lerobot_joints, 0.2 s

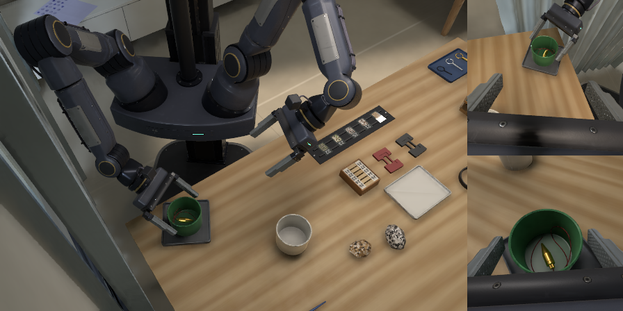R joints -15 49 -3 110 97 29 27, 475 72 61, 25 77 -59, 95 -31 0, 110. L joints 44 4 14 106 33 71 68, 398 271 247, 29 -71 -64, -93 -37 0, 110. Torso joints 459. Camera 985 282 1018, -59 -8 -80, -11 99 -2
{"right_j1.pos": -15.1, "right_j2.pos": 48.9, "right_j3.pos": -2.8, "right_j4.pos": 110.2, "right_j5.pos": 97.0, "right_j6.pos": 29.0, "right_j7.pos": 27.3, "right_grip.pos": 100, "left_j1.pos": 43.6, "left_j2.pos": 3.9, "left_j3.pos": 14.2, "left_j4.pos": 106.5, "left_j5.pos": 33.1, "left_j6.pos": 71.2, "left_j7.pos": 67.8, "left_grip.pos": 100, "t1.pos": 458.7}

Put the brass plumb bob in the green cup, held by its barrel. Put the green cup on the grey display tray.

{"right_j1.pos": -15.5, "right_j2.pos": 42.3, "right_j3.pos": -3.7, "right_j4.pos": 112.5, "right_j5.pos": 88.8, "right_j6.pos": 29.4, "right_j7.pos": 36.3, "right_grip.pos": 100, "left_j1.pos": 43.6, "left_j2.pos": 3.9, "left_j3.pos": 14.2, "left_j4.pos": 106.5, "left_j5.pos": 33.1, "left_j6.pos": 71.2, "left_j7.pos": 67.8, "left_grip.pos": 100, "t1.pos": 458.7}
